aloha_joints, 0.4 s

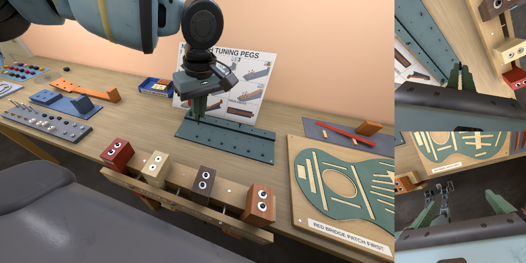R joints 40 114 23 126 132 -102 43, 291 -365 302, 0 0 -100, 0 -100 0, 110. L joints 152 29 -116 102 119 -78 110, 478 128 180, -1 1 -100, -73 69 1, 9. Torso joints 404. Base. Head 20 48. Camera 189 27 447, 63 23 -74, 34 -94 0
[2.649, 0.499, -2.016, 1.787, 2.076, -1.367, 1.925, 0.08, 0.690, 1.994, 0.406, 2.196, 2.296, -1.783, 0.748, 1.00, 0.404, 0.000, 0.000, 0.000, 0.350, 0.839]

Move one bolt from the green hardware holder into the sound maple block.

[2.666, 0.701, -1.933, 2.094, 2.020, -1.415, 2.382, 0.00, 0.687, 1.994, 0.405, 2.199, 2.293, -1.780, 0.749, 1.00, 0.405, 0.000, 0.000, 0.000, 0.349, 0.839]
